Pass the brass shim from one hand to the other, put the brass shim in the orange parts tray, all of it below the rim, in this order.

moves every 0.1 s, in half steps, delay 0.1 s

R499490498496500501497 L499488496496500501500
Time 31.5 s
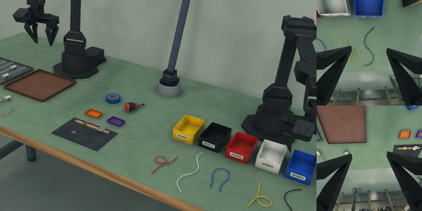C529 R395638604500600501588501453066 L611664482500600503589501454066

R508498491 L487488504494504506500
R519512481496498501495 L467488515492510513500
R539532465498494501500 L434486531487520527500
R557558449501492502495 L399480546483530541500
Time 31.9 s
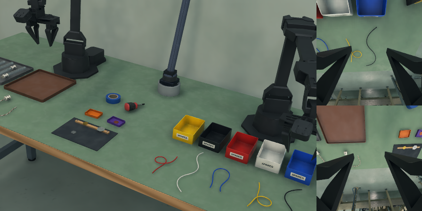C529 R397640602500600501589500454058 L607665484495600502586506450066

R570572436501490504500 L373480556480536550500
R578580427501490504494 L363480564477538555500
R579580425499490504500 L360480567478536557500
R577576426499490503495 L360478569478536557500
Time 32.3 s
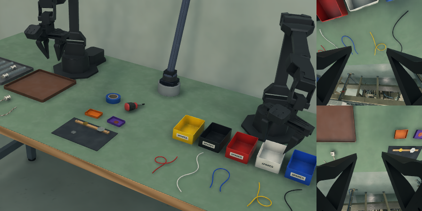C529 R409653592498600503591503458047 L587664493467594497569522431066

R577572424499490503500 L361476571481536558500
R575572420497490503494 L361474573481536558500
R577574419497490503500 L363474570481536558500
R575574418497490503497 L362474568481536558500
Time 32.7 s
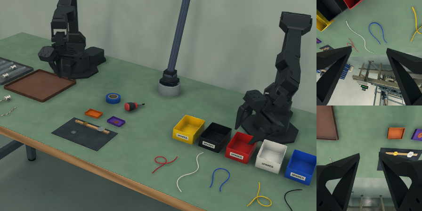C529 R421667581496600504593505463036 L565662505439579500543533416066

R575572418496490501500 L362476566482536558500
R575574420496490501500 L362476566482536558500
R571568425496492501500 L370484561487532552500
R565560434496492501500 L386490557490528547500
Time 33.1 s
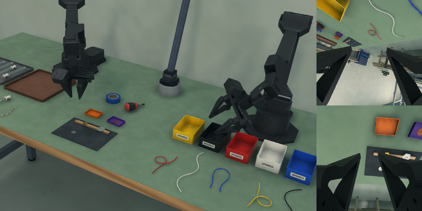C529 R432681569495600505595507468033 L543660516419558509512531406066

R554546445494494502500 L407492546494522540500
R541532456 L429492535495516531500
R527516466494498500500 L453492523498510521500
R516502476496498499500 L473492513
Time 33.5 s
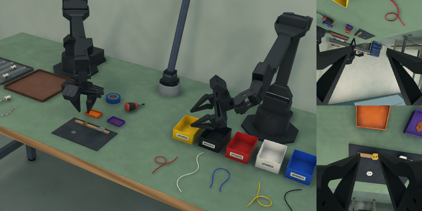C529 R439689564493600505595508471033 L531659523411543517495527404066

hold
L494494502
hold
R503484491496506499500
R501480489494516500500
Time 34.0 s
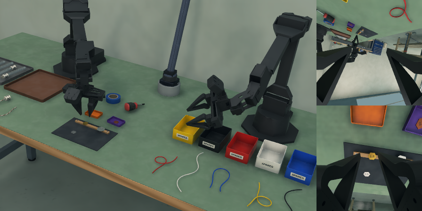C529 R440690563493600505595508471033 L530659523410541517494528404066

R501476491494534500500
R500470492494548500500
R499464490493556498500
R497462490491552499500
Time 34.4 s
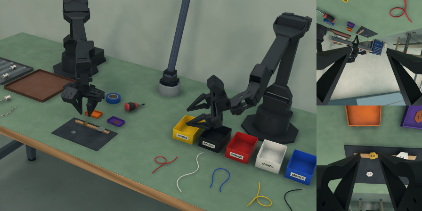C529 R440689563494600506586509449033 L530659523410541517494528404066

R497470484491540499500
R502482479491526499500
R505488475
hold
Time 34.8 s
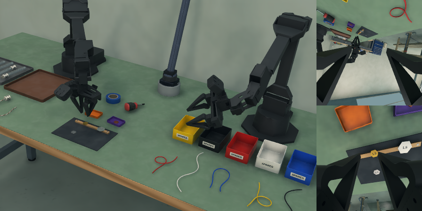C529 R440688562494600506575508435033 L530659523410541517494528404066

hold
hold
R502488487
R502496485493502498500
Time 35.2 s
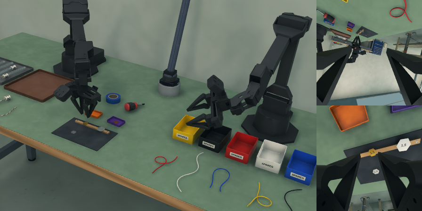C529 R440689561494600506575508434033 L530659523410541517494528404066

R503506482492502500500
R502514480490504501500
R503520482
R504522486
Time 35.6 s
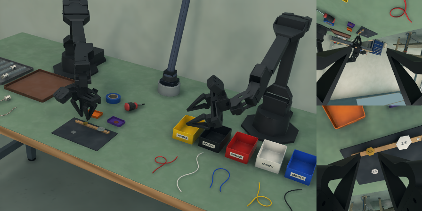C529 R440692559494600503574506433033 L530659523410541517494528404066

R504522492
R503518495
R503512497
hold
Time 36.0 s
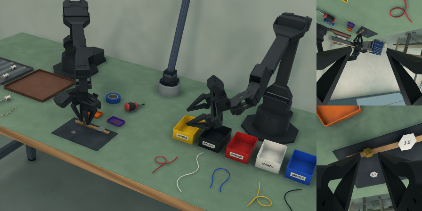C529 R440696558494600502574506433033 L530659523410541517494528404066

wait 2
R502486499
R503472501
R501462504
R502454506
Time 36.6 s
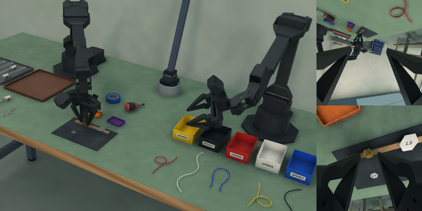C529 R440696559493600504574507433033 L530659523410541518494528404066

R503460503
R503470503495498497500
R504484499
R505492494
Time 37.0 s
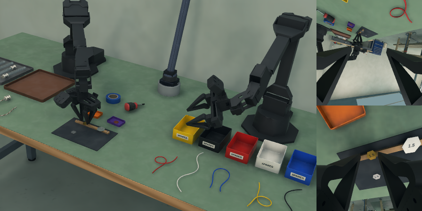C529 R440696560493600505574508433033 L530659523410541518494528404066

R504494492493500498500
R504496492
R504498492
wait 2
R505498494496502499496
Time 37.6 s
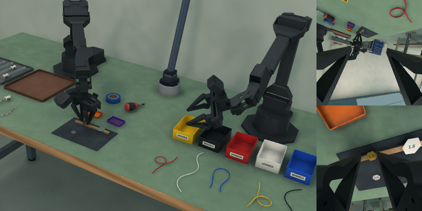C529 R440696560494600504574508433031 L530659523410541518494528404066

hold
R503498495496502499496
R501498496497500499496
R499496498498500501496
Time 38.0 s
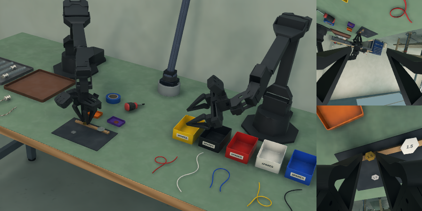C529 R440696560494600503574507433025 L530659523410541518494528404066

hold
R499496498498500501496
hold
R499498498497500499496
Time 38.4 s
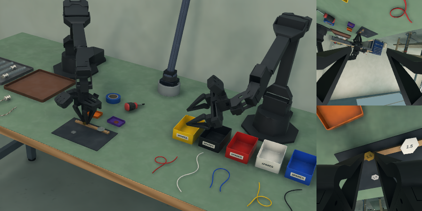C529 R440696560494600503574507433019 L530659523410541518494528404066

hold
R499496498497500499496
hold
R499496498500500500496
R499496498500500500505
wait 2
R499474498 L489494504499502504500
R501452497497500499500 L479494507498504507494
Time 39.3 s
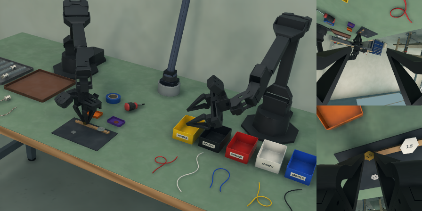C529 R440696560494600503574507433017 L529659523410541518494528404066

R510422493493498490500 L464492513495508512500
R524396484480496477500 L453490517495510516494
R538388475469496461500 L445484517493510519500
R546400473461494449500 L443484518495510518496
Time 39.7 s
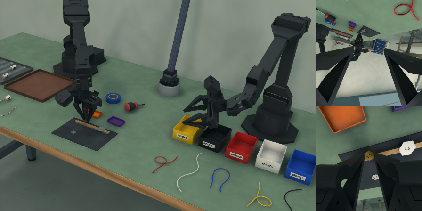C529 R442690560499600503575502434017 L525660526409537521489526404057

R552424479459494444500 L442482516495512518500
R555436483459492442500 L444484515495512518496
R558436484458494440500 L444484515496512520500
R560434483458494440500 L442484516496512520496
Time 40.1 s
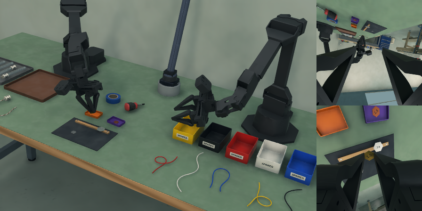C529 R452682558532593484574464443017 L516660529408529526480522405049

R558432484458496440500 L440482517494512521500
R553430483460496439500 L440482517494512521497
R553430483460496439500 L441480519494510521500
R553428483461498437500 L443482518496510520496
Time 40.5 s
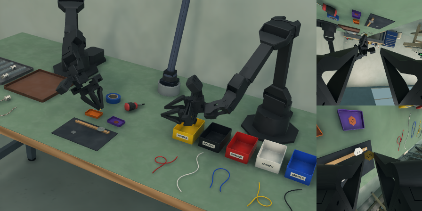C529 R461677556561574470560433457017 L507660532408522532472517406042

R553428483461498437500 L443482518496512520500
R553430483463498436500 L443482518496512520500
R552438484466496437500 L445482517496512520500
R552450486468494437500 L446482521496510522497
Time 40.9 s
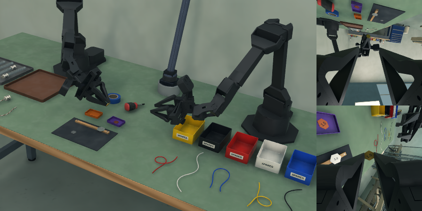C529 R469669554579547461539412474017 L500659535408515536465513407038

R551454488468494439500 L446482523499510523500
R551454490468494439500 L449482524502510527500
R548456493472494444500 L453482523503510524500
R542458495474492451500 L458482519505510522500
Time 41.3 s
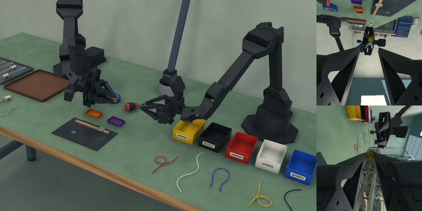C529 R476664552591512459509401492017 L492659539409506542459509409035

R533458492477494461500 L465482515503508518500
R524460490480496471500 L472482511503506516500
R515468493485498479500
L488482502
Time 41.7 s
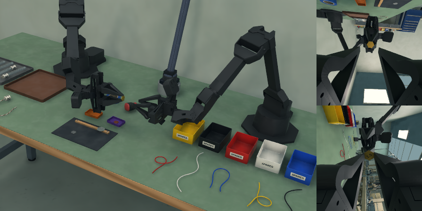C529 R481661552592490462490401501017 L487659542411498545454508411035

hold
hold
L482480503500500506500
L468476510501500504500
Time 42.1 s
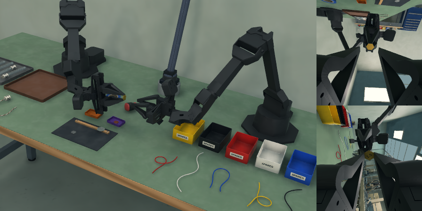C529 R482661552592487463487401502017 L487659542411497546454508411035

L455474516503500503500
L451476517
L455478516
L460482513501500504500
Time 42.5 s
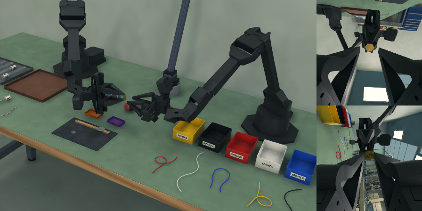C529 R482661552592487463487401502017 L481658544411496546454509412035

L467484508
L475484506
L482484503
hold
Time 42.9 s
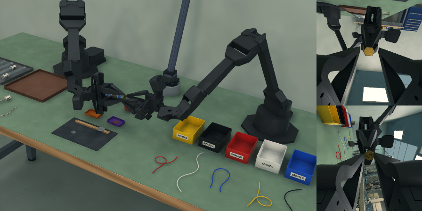C529 R482661552592487463487401502017 L477657546411496546454510412035

hold
hold
L493480498
L493478498497500505496
